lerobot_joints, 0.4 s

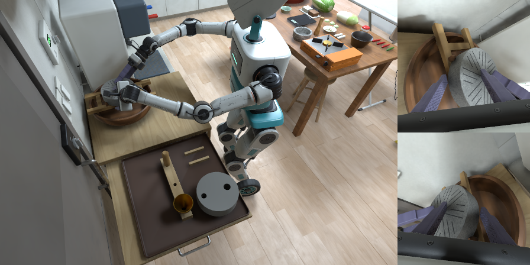R joints 81 30 -79 74 -111 37 70, 740 -64 119, 70 49 -52, -4 -70 -71, 81. L joints 73 9 -31 43 -113 70 25, 746 56 119, 44 -64 -63, 0 -70 72, 82. Torso joints 345. Base. Camera 461 989 938, -8 -63 -78, -99 14 0
{"right_j1.pos": 81.4, "right_j2.pos": 30.0, "right_j3.pos": -78.6, "right_j4.pos": 74.0, "right_j5.pos": -110.8, "right_j6.pos": 36.8, "right_j7.pos": 70.0, "right_grip.pos": 64, "left_j1.pos": 73.2, "left_j2.pos": 9.1, "left_j3.pos": -30.6, "left_j4.pos": 42.9, "left_j5.pos": -112.7, "left_j6.pos": 70.3, "left_j7.pos": 25.0, "left_grip.pos": 64, "t1.pos": 344.7, "forward.pos": 0.0, "left.pos": 0.0, "turn_left.pos": 0.0}

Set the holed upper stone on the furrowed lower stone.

{"right_j1.pos": 83.3, "right_j2.pos": 33.4, "right_j3.pos": -78.0, "right_j4.pos": 80.2, "right_j5.pos": -114.2, "right_j6.pos": 40.5, "right_j7.pos": 76.1, "right_grip.pos": 64, "left_j1.pos": 73.5, "left_j2.pos": 10.5, "left_j3.pos": -30.1, "left_j4.pos": 43.4, "left_j5.pos": -111.8, "left_j6.pos": 71.5, "left_j7.pos": 24.1, "left_grip.pos": 64, "t1.pos": 344.8, "forward.pos": -0.1, "left.pos": 0.0, "turn_left.pos": 0.0}
